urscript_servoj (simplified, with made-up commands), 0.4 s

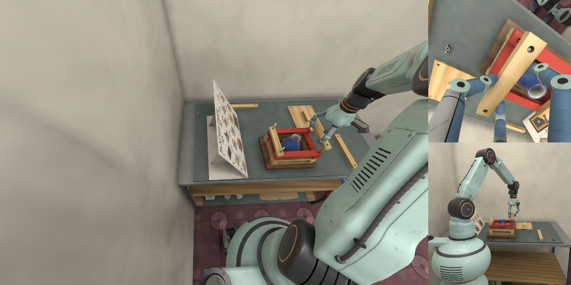R joints 36 28 100 5 48 -128, 416 -291 195, 2 1 -100, 1 100 1, 57, tips 0 -13 146, 41 25 147, -42 26 147. Torso joints 319. Base. Camera 38 206 737, 54 -3 -84, -5 -100 0
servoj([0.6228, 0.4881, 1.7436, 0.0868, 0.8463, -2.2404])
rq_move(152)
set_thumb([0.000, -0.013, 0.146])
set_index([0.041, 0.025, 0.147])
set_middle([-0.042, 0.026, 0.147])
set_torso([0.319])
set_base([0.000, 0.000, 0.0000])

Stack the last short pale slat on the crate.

servoj([0.6248, 0.5228, 1.7529, 0.1005, 0.8078, -2.2544])
rq_move(179)
set_thumb([0.000, -0.007, 0.143])
set_index([0.042, 0.021, 0.147])
set_middle([-0.041, 0.022, 0.147])
